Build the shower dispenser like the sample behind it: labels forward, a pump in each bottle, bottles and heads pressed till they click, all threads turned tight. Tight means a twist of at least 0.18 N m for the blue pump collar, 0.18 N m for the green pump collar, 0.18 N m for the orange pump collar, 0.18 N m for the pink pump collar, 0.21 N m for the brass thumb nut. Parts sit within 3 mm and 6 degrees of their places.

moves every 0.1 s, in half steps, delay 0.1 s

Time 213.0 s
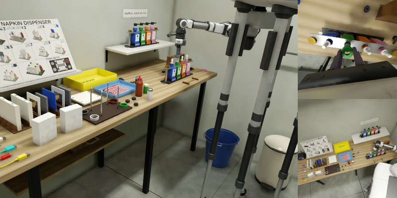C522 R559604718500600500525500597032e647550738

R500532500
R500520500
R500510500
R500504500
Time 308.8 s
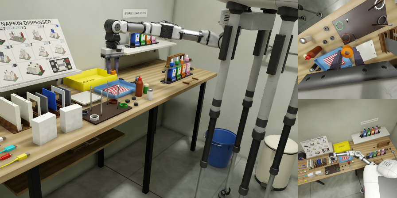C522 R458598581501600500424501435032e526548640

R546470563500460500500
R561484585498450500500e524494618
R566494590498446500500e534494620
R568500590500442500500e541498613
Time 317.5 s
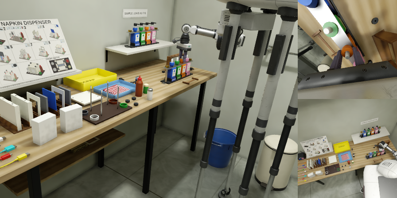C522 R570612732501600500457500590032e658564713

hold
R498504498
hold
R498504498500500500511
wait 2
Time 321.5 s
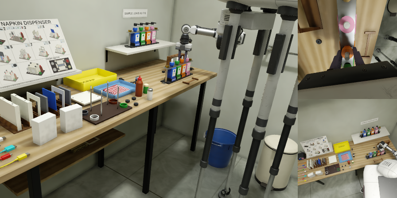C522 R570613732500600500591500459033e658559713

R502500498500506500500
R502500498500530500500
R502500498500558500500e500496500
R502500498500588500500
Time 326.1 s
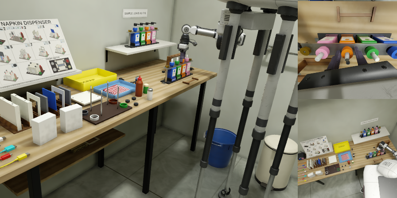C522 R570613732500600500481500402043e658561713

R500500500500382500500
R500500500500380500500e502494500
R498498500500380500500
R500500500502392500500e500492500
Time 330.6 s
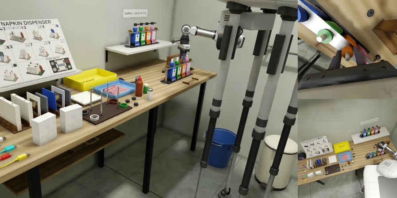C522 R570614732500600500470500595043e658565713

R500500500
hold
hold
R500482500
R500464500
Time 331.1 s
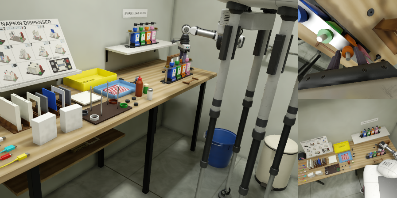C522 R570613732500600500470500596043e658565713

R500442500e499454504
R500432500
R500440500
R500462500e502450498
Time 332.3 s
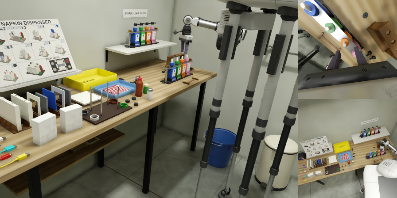C522 R572598737500600500457500590039e658552713

R543506585500428500500e509504495
R544508587502426500500e509500495
R544508587502424500500e500498500
R544508587502424500500
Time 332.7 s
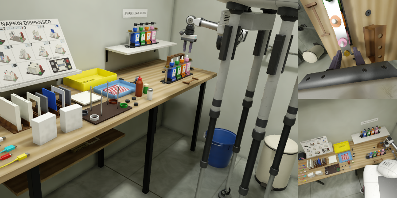C522 R583600757500600500414500551036e660553712

R544506587502424500500
R544506587502424500500
R544510587502424498500
R542516587500424498500
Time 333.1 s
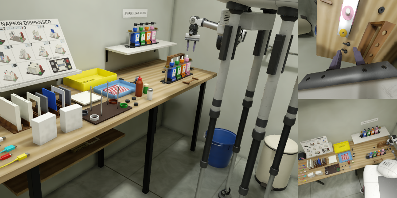C522 R592601775500600500400500499036e657555713

R539534582500430500500e474502515
R534556571502438500500e474512513
R525578552502456500500e481528507
R512596530502474500500e485542506
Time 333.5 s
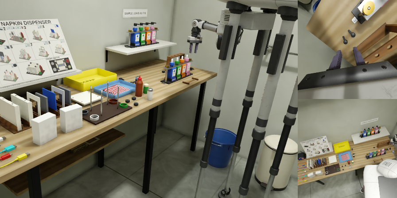C522 R600610789500600499409500459036e653556716

R504598513502488498500
R499588504
R500566500
R500544500
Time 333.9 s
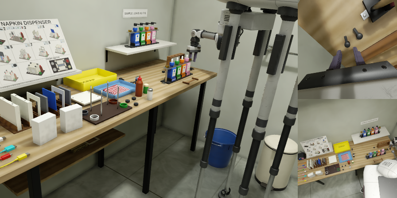C522 R601630791501600500412501452036e650567716

R500522500
hold
hold
hold
hold
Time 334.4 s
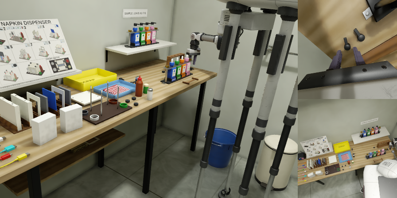C522 R601633791501600500412501452036e650568716

R500514500500500502500
R500530500
R500540500
R498538500
R500530500e498508498
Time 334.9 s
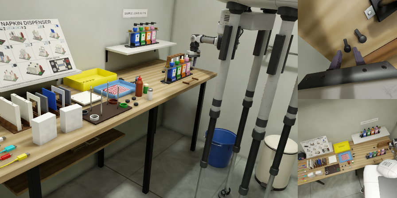C522 R601638791500600500412500452036e649571716

R500522500
R500512500
hold
hold
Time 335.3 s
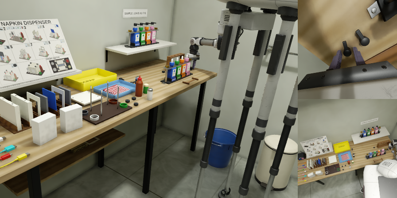C522 R601643791500600500412500452036e649573716

hold
R500500500500502500464
hold
hold
hold
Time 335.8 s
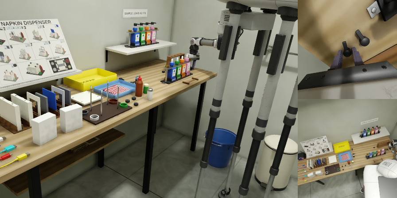C522 R601643791500600500412500453024e649573715

hold
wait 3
R500480500
R500456500
R500426498500498500500
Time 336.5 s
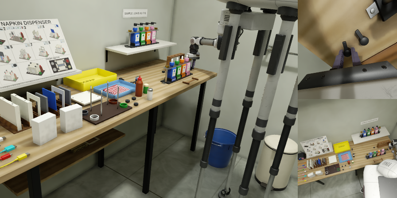C522 R600640791500600500412500453023e649573715

R497408492500496500500e516452500
R489398476500492500500e520448499
R483402459498488500500e523454495
R476416442498484500500e528464490
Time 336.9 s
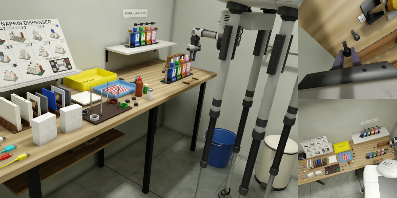C522 R599621788500600501414501449023e652564715

R469428429500480500500e530466488
R467438419500476500500
R464446412498476500500
R462448412498474500500
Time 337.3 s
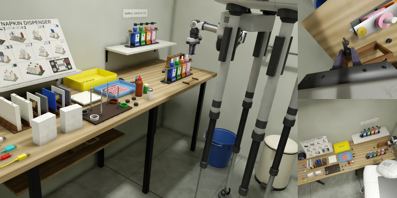C522 R593606773500600501422501437023e659557713

R462452412498474500500e513476492
R463454416498476500500
R468458425498478500500
R475470444500484500500
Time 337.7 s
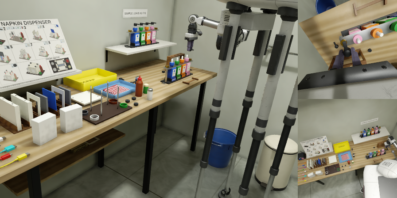C522 R584595753501600500436501423023e662551711

R483480463500490500500e500474498
R493490481498494500500e503472496
Re502490498
hold
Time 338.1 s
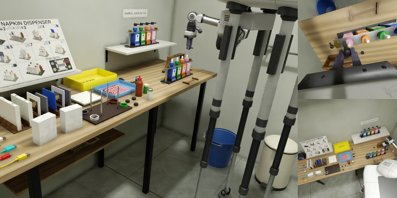C522 R582592748501600500440501420023e663547710

hold
hold
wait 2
R492516497
R489532492502500502500
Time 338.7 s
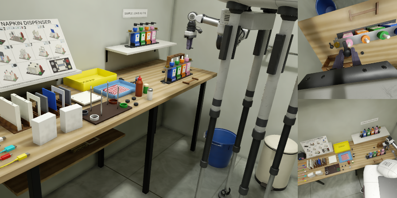C522 R582592748501600500440500420023e662549710

R491544493
R498544498e500518500
R500536500e500512500
R500524500
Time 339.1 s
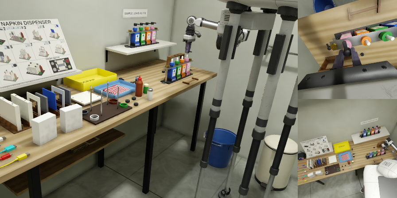C522 R580600747500600501440500420023e663552710

R500512500
hold
hold
R500512500
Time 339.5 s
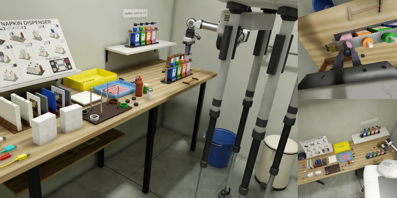C522 R581603747500600501440500420023e663553710

R500522500
R500528500
R500534502
R500534502
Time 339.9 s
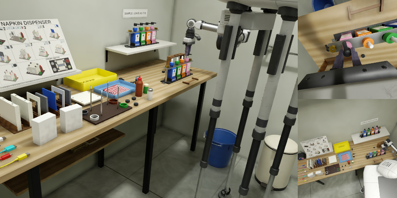C522 R581604747499600502440501420023e663554710

hold
hold
R500516500
R500508500
R500502500
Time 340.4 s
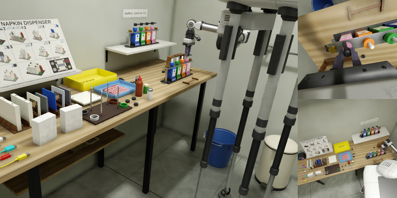C522 R581605747499600501440500420023e663555710

R500498500
hold
hold
R498496500500500498513
hold
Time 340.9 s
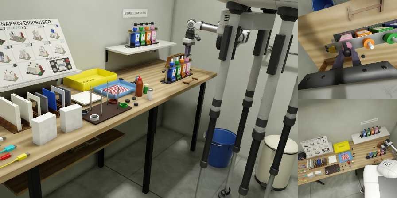C522 R581605747499600501440500420023e663555710

hold
R500498500
hold
hold
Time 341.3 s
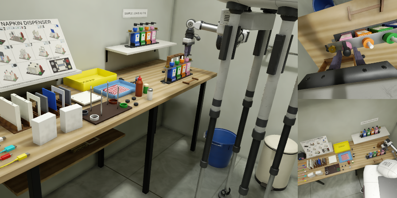C522 R580605747500600501440501420036e663555710

hold
hold
R500478500
R503458506e496474501
R511454536500496500500e496468501
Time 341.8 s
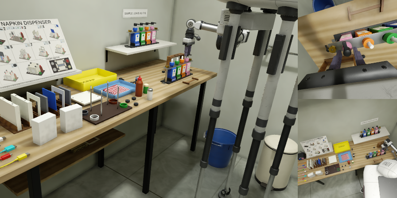C522 R580602747500600501440501420036e663552710

R523468568500490500500
R530500589498488500500
R533530597500486500500
R531548599500486500500e476518513
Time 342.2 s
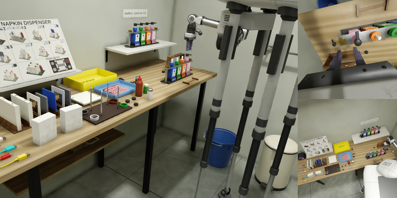C522 R585597759500600500445500417036e661550712

R529558595502488500500
R522576572502490500500
R516596547
R507606523502496500500e492548503
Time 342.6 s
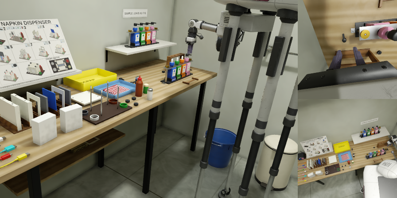C522 R591612779500600500453500412036e654559715

R503602506e496546497
R500578500e496536497
R500554498e496526499
R500526500
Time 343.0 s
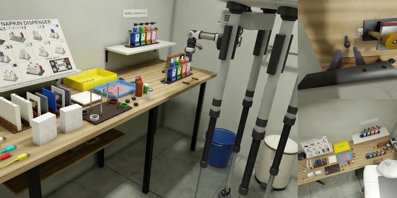C522 R592631780500600500454500411036e654567714

hold
hold
hold
hold
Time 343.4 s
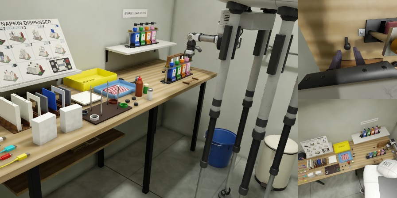C522 R592633780500600501454501411036e654567714

R500516500498500500500
R500530500
R500540500
R500538500
